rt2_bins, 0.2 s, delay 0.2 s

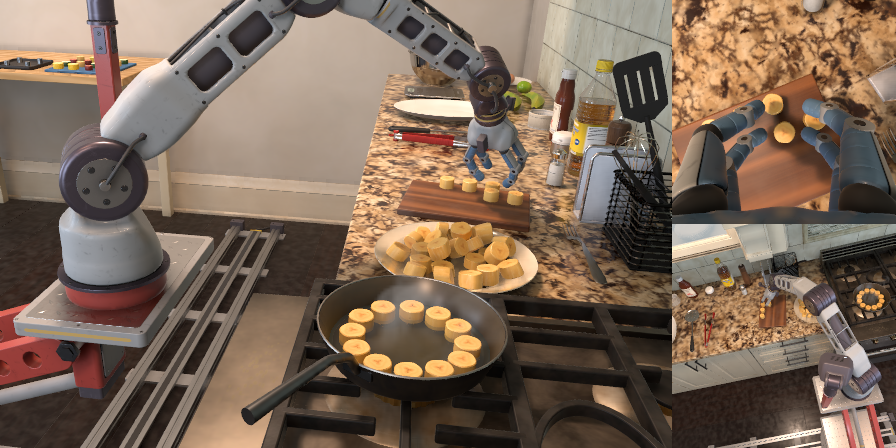R 941 407 988, 25 43 -87, 86 -50 0, 40, tips 18 -28 147, 18 28 147, -18 28 147, -18 -29 147. Base. Camera 742 -868 1398, -10 91 -40, 99 12 3

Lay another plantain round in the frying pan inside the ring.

0 128 128 123 128 128 128 197 128 130 128 128 127 128 128 127 128 128 129 128 128 128 128
